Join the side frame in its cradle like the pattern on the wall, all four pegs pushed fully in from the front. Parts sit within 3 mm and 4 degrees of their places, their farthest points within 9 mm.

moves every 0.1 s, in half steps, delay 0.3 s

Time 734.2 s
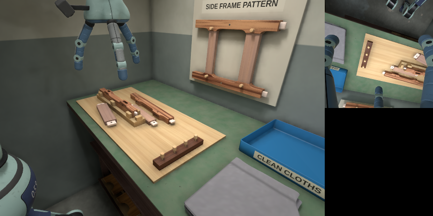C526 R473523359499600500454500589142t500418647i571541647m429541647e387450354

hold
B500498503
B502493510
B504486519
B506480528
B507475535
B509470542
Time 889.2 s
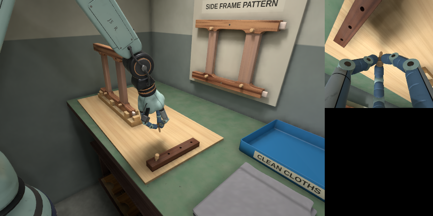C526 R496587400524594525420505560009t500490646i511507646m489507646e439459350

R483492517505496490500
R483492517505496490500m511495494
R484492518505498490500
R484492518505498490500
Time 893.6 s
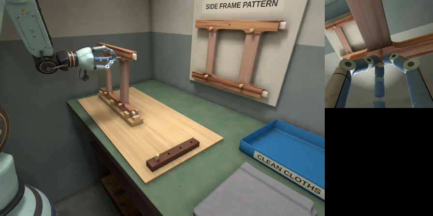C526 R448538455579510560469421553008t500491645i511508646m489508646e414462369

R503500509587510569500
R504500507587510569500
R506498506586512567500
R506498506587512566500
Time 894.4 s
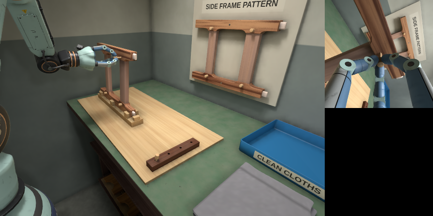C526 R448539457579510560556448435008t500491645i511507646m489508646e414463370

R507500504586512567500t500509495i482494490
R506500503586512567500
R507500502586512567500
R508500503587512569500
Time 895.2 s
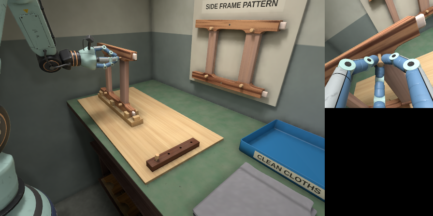C526 R449538458579510560518590461008t500491645i511507646m489508646e414462370

hold
R503502503503502503500
hold
hold
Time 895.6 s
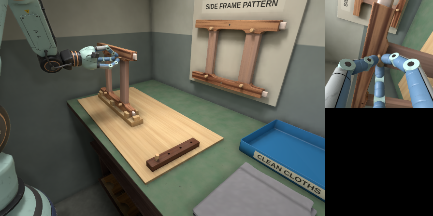C526 R450538458579510560478596514008t500491645i511507646m490508646e415463370

R503502503461494471500t500508496i481495490m515492491
R504502504427490443500
R507504504414490433500i481494489m516493491
R510504507414490433500
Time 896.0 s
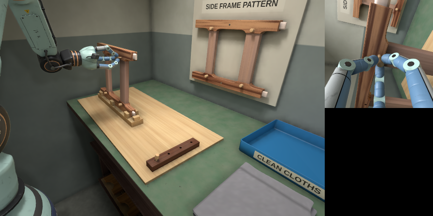C526 R450538458579510560476596516008t500491645i511507646m490508646e414463370

R511504509410490431500i484491490m519496491
R511504509411490433500
R513504507410490431500i486490490
R513504507413490431500
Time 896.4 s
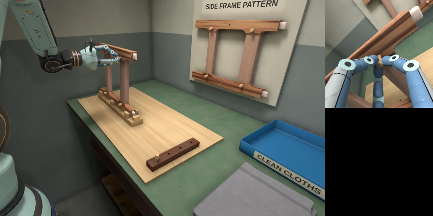C526 R450538459579509560515593466008t500491645i508510646m487506646e415463371

R513504507411488430500i486489490m520498490
R511504506413488431500
R511504506414490433500
R510502505413490431500i486490491
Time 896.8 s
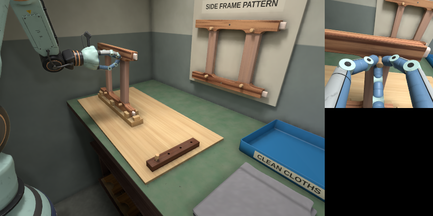C526 R451538460579510560553536423008t500491645i508510645m487505646e415463371

R508502503413490431500
R508502503411490430500
R507500504413490431500
R506500503414488433500
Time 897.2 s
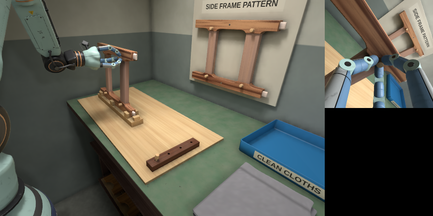C526 R452539460579510560558457431008t500491645i510508646m488507646e415464372

R506500503411488433500
R506500503411490430500
R506500503413490431500
R506500506418490437500
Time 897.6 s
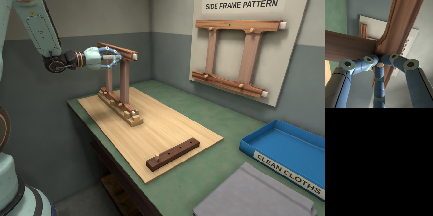C526 R452539460579510560525405483008t500490645i510508646m489507646e415464372

R506500506447494459500
R506500506481498485500
hold
hold
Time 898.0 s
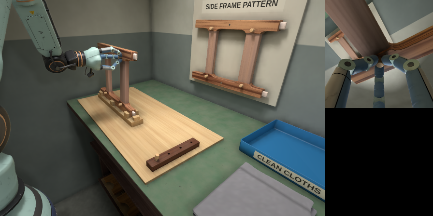C526 R453539460579510560471419551008t500490645i510508646m489507646e416463372

R506500506463494469500t499509496i486490491m519497491
R506500506427490440500
R506500506414490433500
R507502507413490431500
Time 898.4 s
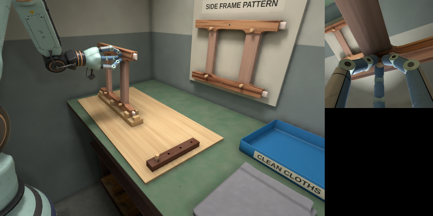C526 R453539460579510560466425557008t500490645i510508646m489507646e416463371

R507502507411488430500
R507502507417490436500
R507502507447494459500
hold
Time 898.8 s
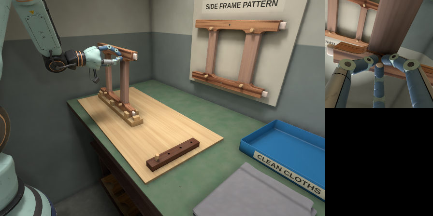C526 R453539460579510560441490580008t500490646i510508646m489508646e416463371

hold
hold
R500504503499500496500
R493506498502500493500
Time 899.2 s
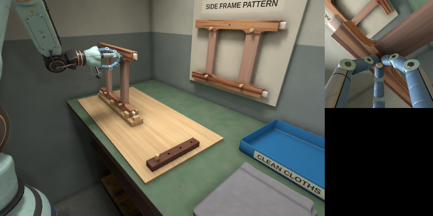C526 R453539460579510560441538571008t500490646i510508646m489507646e416463371

R490506495502500493500t499509495i485489490m520498490
R486506491502500493500t499509495m520497489
R485506490503500494500
R486506491503500494500
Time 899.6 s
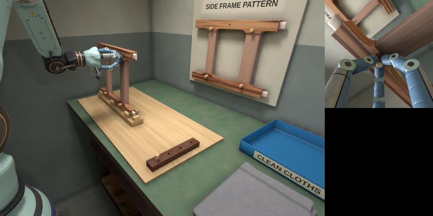C526 R453539460579508560442538572008t500490646i510508646m489508646e415464372

R490506493503500494500
R492506494t499509495i485491490m519496490
R494504497499500496500
Rt499509496i484491490m518496491
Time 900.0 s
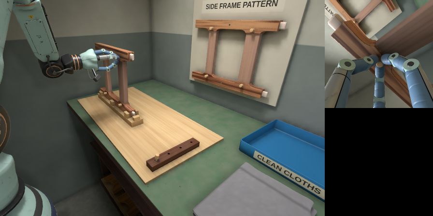C526 R450539458580502560444538573008t500490646i511507646m489508645e414465374

hold
Rt499509496m519495490
Rt499507497i487493493m514495493
Rt500502499i496498498m505499498
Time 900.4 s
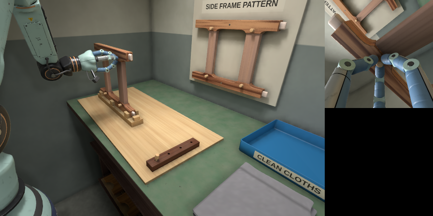C526 R449539457580500560444539574008t500490645i511507646m489508645e413466375

R499500499500500500500t500499500i501500500m499501500
Rt500497500i503501500m498502500
R497500500t500495500i504502500m496503500
R496502498t500481500i515508500m484508500
R496500496i513507500m486506500
R488500490m490504500
R481498480
R494490462501500507500i501501500
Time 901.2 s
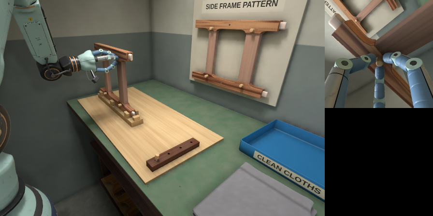C526 R448539457580500560444538574023t500482646i517510646m483512646e413466375

R517482445502500514500
R541470430502500523500
R557462424503500530500
R571462421505500534500
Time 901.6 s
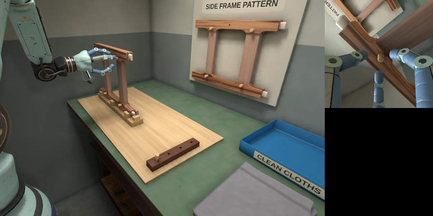C526 R446539452580501560444537574045t500470646i527515646m474516646e412463372

R581470423506498538500
R588498433503500544500
R592526443500502547500
R582554450496504548500
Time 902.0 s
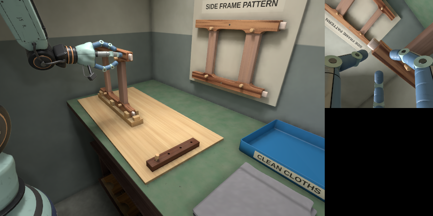C526 R457532436578516561437522575045t500470646i526515646m474516646e419453346

R568572452493506548500
R557582449489508549500
R551588443485510548500
R547588436480514549500
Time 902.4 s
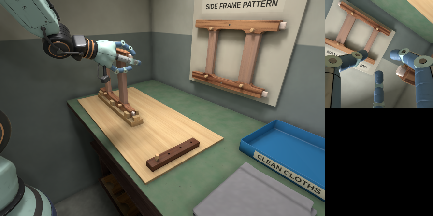C526 R474535423570536561434501575045t500469646i526515646m473516646e417450326

R541584433477516549500
R536578430476518547500
R536576425473520547500
R533574419469522546500
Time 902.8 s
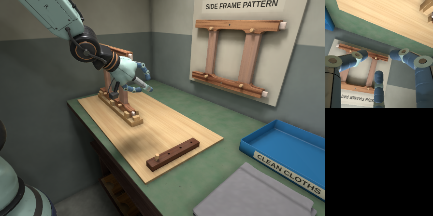C526 R487557409553568550444483581045t500469646i526515646m473516646e417450331

R532570415466524543500
R526564417466524540500
R519560421468524539500
R512550434474520530500
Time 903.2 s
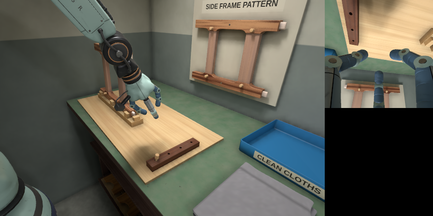C526 R493574392529591529464483592045t500469646i526515646m473516646e427452339

R506542448480514522500
R502540470488508511500
R500538492
R499522501
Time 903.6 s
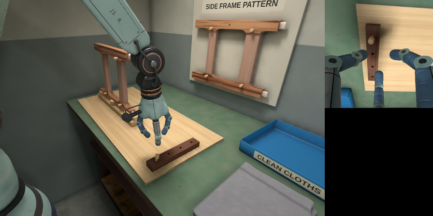C526 R496586375505600505483496599045t500469646i526515646m473516646e442458346

hold
R500500500
hold
R500502500t500504500i496498500m503498500
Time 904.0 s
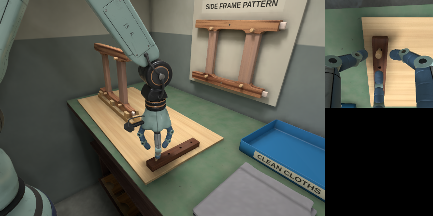C526 R496594371500600500487500599045t500469646i526515646m473516646e448462349

R500514500t500511500i490494500m509494500
R500528500499500501500t500511500i490494500
R500530500t500511500i490494500m510494500
R500522500t500511500i490494500m510495500
R500512500t500501500i498499499m502499500
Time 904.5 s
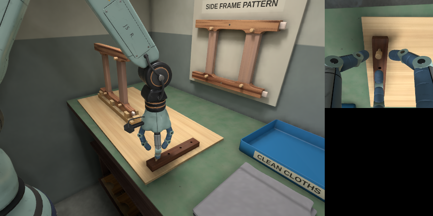C526 R496595371500600500487500599038t500474646i523514647m476514646e449462349

Rt500505498i492495496m507496497
Rt500501500i498499500m501499500
Rt500506498i493496497m507496497
Rt500510496i488493494m512493494
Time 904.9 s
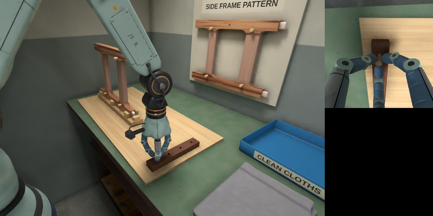C526 R496600371499600499487501599014t500486646i513508647m486508647e452465351

Rt500513493i485491490m516491490
Rt500512494m515491491
Ri486492491
hold
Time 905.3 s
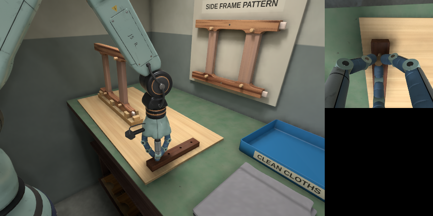C526 R496600371499600499487501599010t500487646i510506646m488507646e452465351

hold
R500484500
R499466501
R495456510501502499500
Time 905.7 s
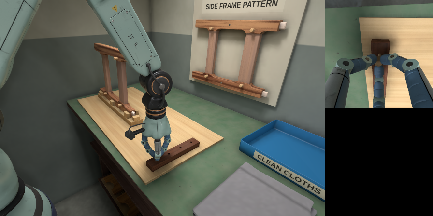C526 R496600371499600499487501599009t500488646i509506645m489507645e452465351

R488454525500504497500
R475454552502506493500
R460458577503510492500
R448458591503512489500
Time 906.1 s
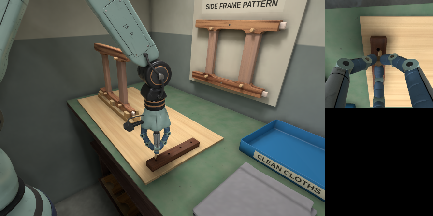C526 R496592372500600500488500599009t500488646i509506645m489507645e448462349

R441454597505514487500
R435454597507514485500
R434456596509514483500
R432458594509514483500
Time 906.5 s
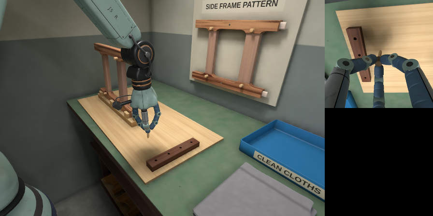C526 R487583389508600500495500600009t500488646i509506645m489507645e438458349

R430458591512514483500
R428458590516516482500
R425458590517516481500
R423460587519514479500
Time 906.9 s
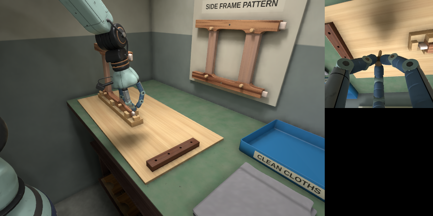C526 R473573411522597504505494600009t500488646i509506645m489507645e429455349

R421462586523514478500
R421462586528514477500
R418464586530514474500
R418466586535514473500
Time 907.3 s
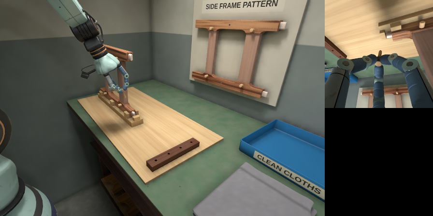C526 R457563431539591513514480597009t500488646i509506645m489507645e424455352

R418468586539512471500
R417470584545510469500
R419472583549508467500
R423474581553506469500
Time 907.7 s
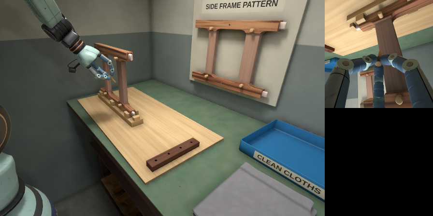C526 R440555451559576528516455588009t500488646i509506645m489507645e417458361

R426476579556504469500
R432478570555500470500
R439480563554496473500
R449480554549496476500
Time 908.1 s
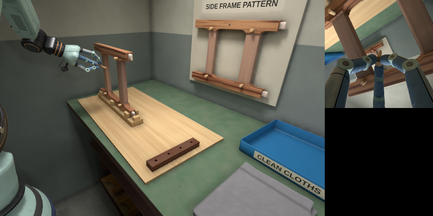C526 R423548470576545547506423564008t500488646i509506645m489507645e405466375

R461482543540496481500
R485490534526496489500
R506494527514498495500
hold
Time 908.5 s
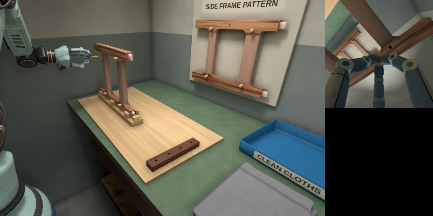C526 R410542484580509559488406531008t500488646i509506645m489507645e393478388

R506500503
R503500500500498497500
hold
R501502499500500500500
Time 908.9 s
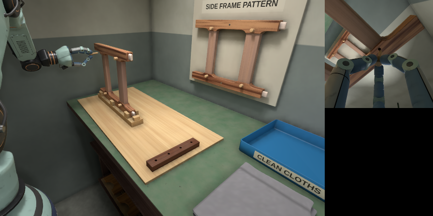C526 R409540489580501560485404522008t500488646i509506645m489507645e391484393

R500502500
R503502506
R508502512
R511502512
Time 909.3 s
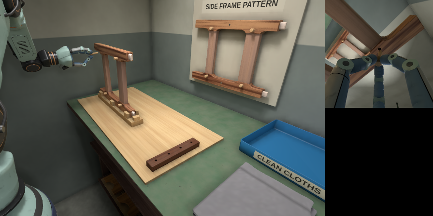C526 R410540489579500561483404521008t500488646i509506645m489507645e391484393

R511500509497500500500
R511498506485500490500
R513496505470500477500
R511496506456500468500
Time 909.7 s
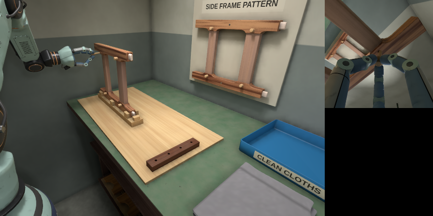C526 R411540491579500561484404522008t500488646i509506645m489507645e392484394

R511496509446500463500
R511496509435498457500
R513496507426496454500
R513494507418494448500
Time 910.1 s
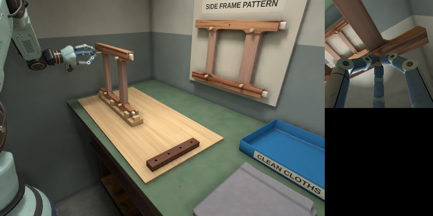C526 R414540492580502561467418546009t500488646i509506645m489507645e393484394

R511494509414494441500
R510496507413492437500
R508498506413490437500
R507500504414490435500
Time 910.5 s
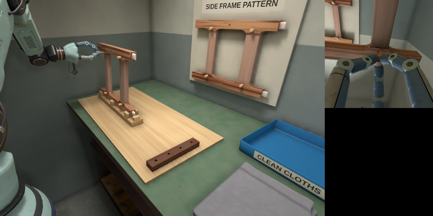C526 R416539494579507561446462575008t500488646i509506645m489507645e395482392

R507500504415490434500
R508500506414490433500
R508500506414490433500
R508502506415490434500
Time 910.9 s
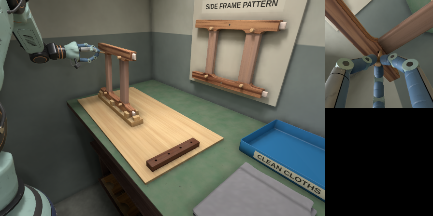C526 R417538495579510561441542569008t500488646i509506645m489506645e396482392

R508502506415490434500
R511502506417490433500
R511502506414490433500
R511504506414490433500i486493492m513493493
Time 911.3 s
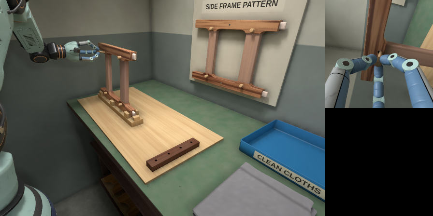C526 R417538495579510561479597511008t500488646i509505645m489506645e396482392

R511504506413490431500
R514502506414490433500
R513502507414490433500
R513502507414490433500
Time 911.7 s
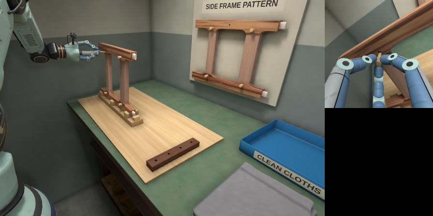C526 R417538495579510561528582450008t500488646i509506645m489506645e396482392

R511502506414490433500
R506500503414488433500
R504500502421490437500
R504500502450494459500
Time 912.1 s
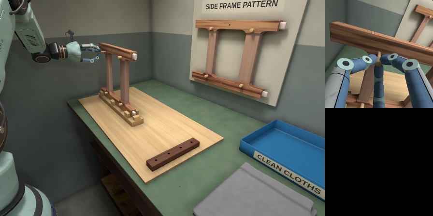C526 R419538496579511560559513420008t500488646i509506645m489506645e397482392

R503500503483498485500
hold
R503500500500500500500
hold
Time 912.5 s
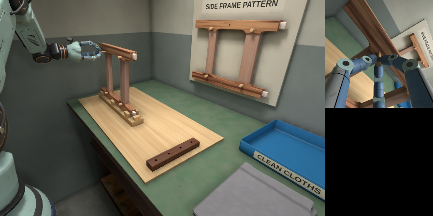C526 R419539496579510560558457431008t500488646i509506645m488506645e397482393

R501500501507500504500
R501498504537506528500i487491491m514493492
R501498504569510553500
R501500501583512564500
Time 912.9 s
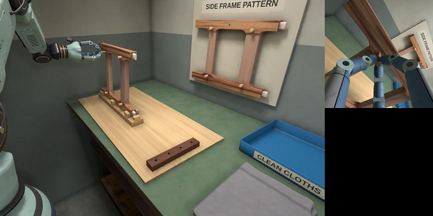C526 R419539496579510560558455432008t500488646i509506645m488506645e397482393

R503500500589510567500
R503500503587510566500
R503500503585512566500
R503500500583512564500
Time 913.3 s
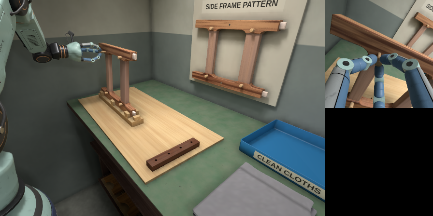C526 R419538497579510560558517420008t500488646i510505645m489507645e397483393

R503500500585510566500
R503500500583510564500i485493491
R503502500586512567500
R501502501585512566500
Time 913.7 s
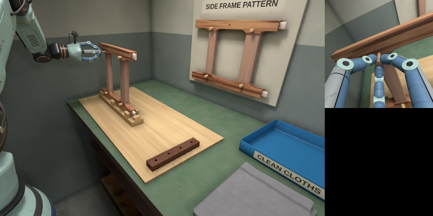C526 R419538497579510560526583451008t500488646i510505645m489507645e397483393

R501500501585512566500
R501502501583510564500
R503502503583510564500i484493491m512491493
R503502503583510564500
